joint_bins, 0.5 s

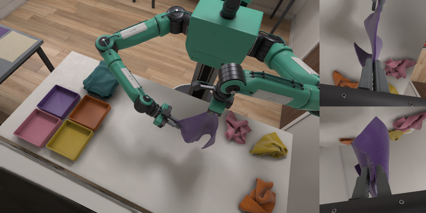R joints 78 46 -93 104 -39 33 -70, 559 -24 189, -2 93 -38, -100 -2 0, 13. L joints 110 27 -83 94 109 -104 -19, 556 82 402, 0 0 -100, -100 0 0, 3. Torso joints 609. Base. Camera 972 13 1049, -47 -17 -86, -40 92 4

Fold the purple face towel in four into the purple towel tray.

127 128 129 127 129 131 127 20 128 128 128 128 128 128 128 8 128 128 128 128
